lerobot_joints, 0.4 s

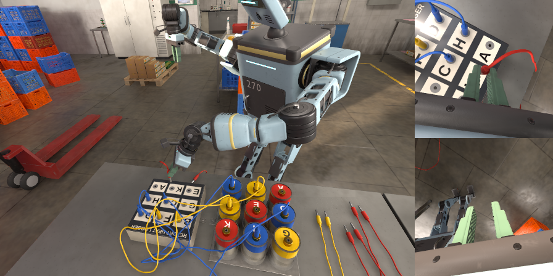R joints 143 75 -94 115 116 -115 46, 329 -387 438, 0 1 -100, 0 -100 -1, 26. L joints 100 22 -102 77 72 -47 33, 636 61 156, 46 -29 -84, -52 -86 1, 12. Torso joints 489. Base. Camera 820 614 710, -44 -68 -58, -82 57 -4
{"right_j1.pos": 143.3, "right_j2.pos": 74.8, "right_j3.pos": -94.0, "right_j4.pos": 115.2, "right_j5.pos": 115.5, "right_j6.pos": -114.8, "right_j7.pos": 46.1, "right_grip.pos": 24, "left_j1.pos": 100.4, "left_j2.pos": 22.2, "left_j3.pos": -101.7, "left_j4.pos": 77.3, "left_j5.pos": 71.8, "left_j6.pos": -47.0, "left_j7.pos": 33.3, "left_grip.pos": 11, "t1.pos": 489.4, "forward.pos": 0.0, "left.pos": 0.0, "turn_left.pos": 0.0}

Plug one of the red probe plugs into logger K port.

{"right_j1.pos": 143.2, "right_j2.pos": 74.8, "right_j3.pos": -94.1, "right_j4.pos": 115.2, "right_j5.pos": 115.5, "right_j6.pos": -114.8, "right_j7.pos": 46.1, "right_grip.pos": 24, "left_j1.pos": 99.2, "left_j2.pos": 21.8, "left_j3.pos": -101.9, "left_j4.pos": 76.5, "left_j5.pos": 71.0, "left_j6.pos": -46.2, "left_j7.pos": 33.2, "left_grip.pos": 0, "t1.pos": 489.6, "forward.pos": 0.0, "left.pos": -0.2, "turn_left.pos": 0.0}
